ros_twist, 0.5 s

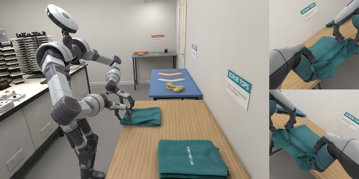R 446 -98 53, 22 5 -97, 95 21 22, 38, tips 22 29 153, 30 88 154, 6 88 155. L 446 104 58, 23 -6 -97, -95 20 -23, 39, tips 21 -28 154, 30 -88 154, 6 -87 155. Base. Camera 716 -1339 763, -13 93 -35, 99 11 -7

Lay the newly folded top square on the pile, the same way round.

right_twist: {linear: {x: -0.036, y: -0.002, z: 0.056}, angular: {x: 0.03, y: -0.13, z: 0.00}}
right_gripper: {position: 0.038}
right_thumb: {thumb_x: 0.000, thumb_y: 0.000, thumb_z: 0.000}
right_index: {index_x: 0.000, index_y: 0.000, index_z: 0.000}
right_middle: {middle_x: 0.000, middle_y: 0.000, middle_z: 0.000}
left_twist: {linear: {x: -0.036, y: 0.002, z: 0.056}, angular: {x: -0.03, y: -0.12, z: 0.00}}
left_gripper: {position: 0.038}
left_thumb: {thumb_x: 0.000, thumb_y: 0.000, thumb_z: 0.000}
left_index: {index_x: 0.000, index_y: 0.000, index_z: 0.000}
left_middle: {middle_x: 0.000, middle_y: 0.000, middle_z: 0.000}
cmd_vel: {linear: {x: 0.000, y: 0.000}, angular: {z: 0.000}}
